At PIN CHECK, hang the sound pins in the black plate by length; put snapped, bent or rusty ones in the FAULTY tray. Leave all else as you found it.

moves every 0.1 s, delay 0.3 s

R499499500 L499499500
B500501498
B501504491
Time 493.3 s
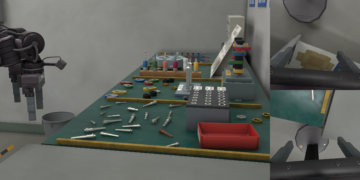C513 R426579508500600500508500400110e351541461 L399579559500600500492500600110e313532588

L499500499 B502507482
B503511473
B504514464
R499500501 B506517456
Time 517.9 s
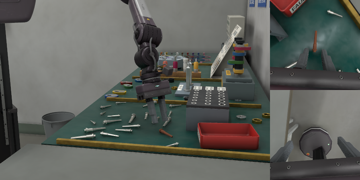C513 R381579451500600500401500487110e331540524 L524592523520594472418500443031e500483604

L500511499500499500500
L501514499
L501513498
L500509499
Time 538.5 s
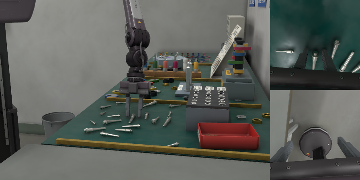C513 R381579451500600500401500487110e331540524 L501599563494597475598500478034e494468620

hold
hold
hold
hold
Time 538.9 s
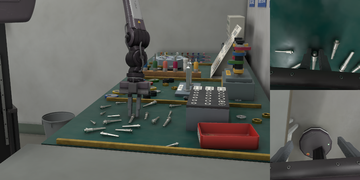C513 R381579451500600500401500487110e331540524 L502599563495597475598500478017e494468620

L500494500501503496500
L502488499503505492500
L507480498505507489500
L512475496507509486500
L519473493508510485500
L524473492508509486500
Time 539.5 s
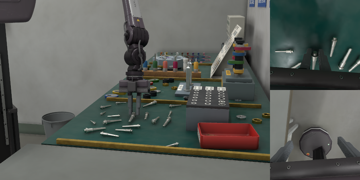C513 R381579451500600500401500487110e331540524 L502597563499597477597495474017e493467621

L527474491508509486500
L529476491509509486500
L530477490510509487500
L530478490510509487500
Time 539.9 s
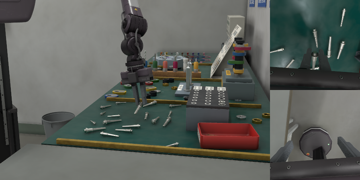C513 R381579451500600500401500487110e331540524 L511586560518598487589478460017e491466624

L530479490510509487500
L531479489511509487500
L531480489512509487500
L531481489512508487500
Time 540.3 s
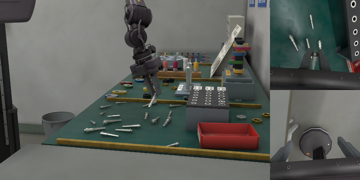C513 R381579451500600500401500487110e331540524 L524576556536593497576469444017e494467620

L531482489512508487500
L532482490513508488500
L532483490513507488500
L533484489513506488500
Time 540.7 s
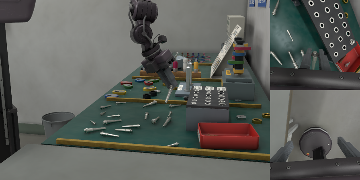C513 R381579451500600500401500487110e331540524 L539567551554584506561466428017e499469612

L533485489514506489500
L533485489514506489500
L533487489514506489500
L533489488515506489500
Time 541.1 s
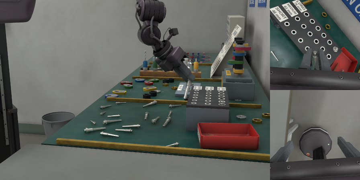C513 R381579451500600500401500487110e331540524 L554560546569571515547472416017e503471601

L532494489515505489500
L528499491515504490500e502507465
L518504493513504492500e500507468
L508506496509503493500
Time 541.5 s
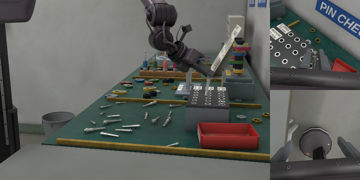C513 R381579451500600500401500487110e331540525 L571555540582552523534488407017e505475586

L501504500505501496500
hold
hold
hold
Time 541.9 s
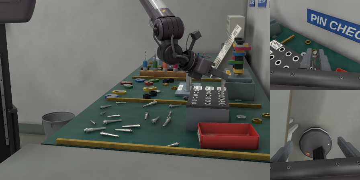C513 R381579450500600500401500487110e331541525 L579557537589538527529501404017e505478576

L499503500
L499507500
L498511500
L498514500
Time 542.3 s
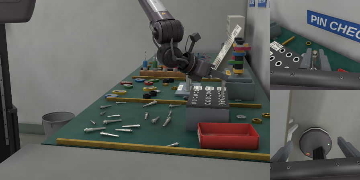C513 R381579451500600500401500487110e331541525 L579557537589537528529501404017e505478576

L497515500
L497515500
L497515501
L497515501
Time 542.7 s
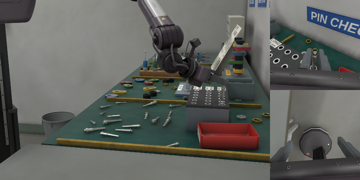C513 R381579450500600500401500487110e331541525 L579562537588537528529501404017e504480573

L497514500
L497513500
L498508500
L498505501500500500510
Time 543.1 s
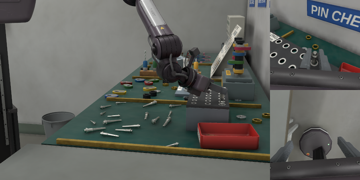C513 R381579451500600500401500487110e331541525 L579570537589537528529501404017e503484570

L498502501500500500508
hold
hold
hold
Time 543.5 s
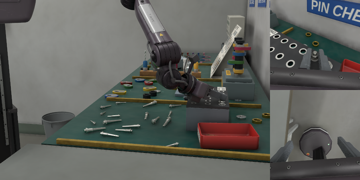C513 R381579450500600500401500487110e331541525 L578575537589537528529501404017e502487568

hold
hold
hold
L498493500496499503500
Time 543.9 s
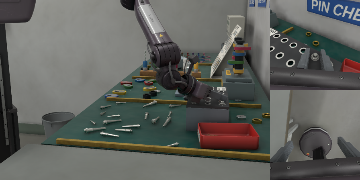C513 R381579451500600500401500487110e331541525 L578575537588538528529501404025e502487568

L497487500492498506500
L495480502489497508500
L490477505487497509500
L484479507486496510500
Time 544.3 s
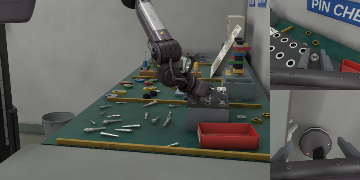C513 R381579450500600500401500487110e331541525 L578573537587542527530498405025e503486569

L479485508486495511500
L476492509487494511500
L475497509488494511500
L474503509488494511500
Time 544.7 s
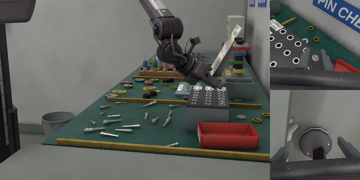C513 R381579451500600500401500487110e331541525 L573565539578559521537484408025e505477583

L474507510488493511500
L474509510488493511500
L475510509488493511500
L476512509489492512500
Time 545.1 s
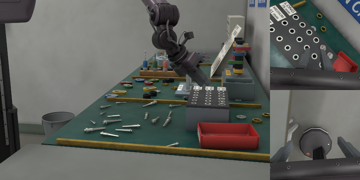C513 R381579451500600500401500487110e331541525 L561565543563576514550474418025e503473598

L477513508490492512500
L477514508490492512500
L478515508490492513500
L479516508490492513500
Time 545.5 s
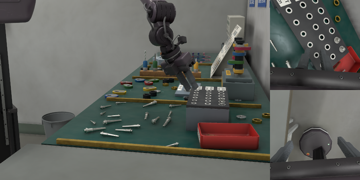C513 R381579451500600500401500487110e331541525 L552570547549587508563471428025e502472604

L479517507491492513500
L480518507492491513500
L482520506492491513500
L483521505492491513500
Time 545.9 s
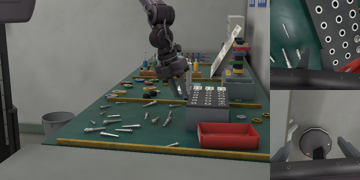C513 R381579451500600500401500487110e331541524 L543578550531595499576474441025e500470609

L485521504493492513500
L490518502494493512500
L495513501496494509500
L497506501498497505500
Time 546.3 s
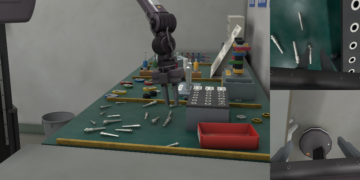C513 R381579451500600500401500487110e331541524 L536587552512599491588485455025e499471611

hold
hold
L498505500500499500500
L499511500
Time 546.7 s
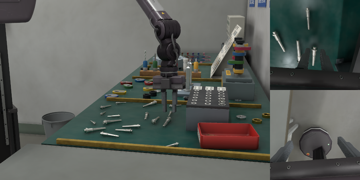C513 R381579450500600500401500487110e331541524 L534592553501599486592493461025e500473608

L499513500500499499500e504504489
L499512499
L499509499
L498506501
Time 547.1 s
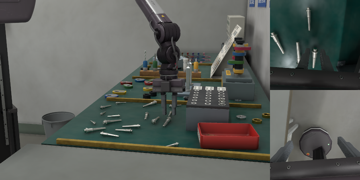C513 R381579451500600500401500487110e331540524 L534596553502599486593493463025e501474606

hold
hold
L499499501500500500475
hold
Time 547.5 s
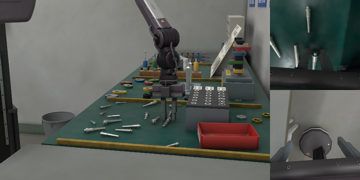C513 R381579451500600500401500487110e331540525 L534600552502599486593493463025e501476604

L499499500
hold
hold
hold
L499494500501502496500
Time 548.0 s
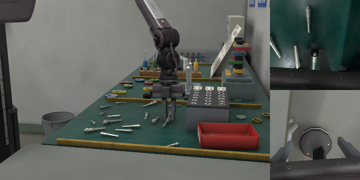C513 R381579451500600500401500487110e331540525 L534600553502599486593493463017e501476604

L501487500503505492500
L504478500506507489500
L508472500507508486500
L511470499508509486500
L514470499508509486500
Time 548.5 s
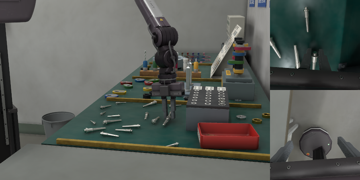C513 R381579451500600500401500487110e331540525 L535597552507599488591489459017e501474605

L516470498509509486500
L517471499509509486500
L518472498510509487500
L519473498510508487500
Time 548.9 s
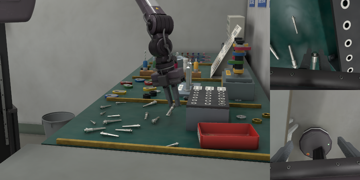C513 R381579451500600500401500487110e331540524 L541583552530595498579475444017e500471609

L520473497511508487500
L520474498511508487500
L521474498511507487500
L522475498512507487500
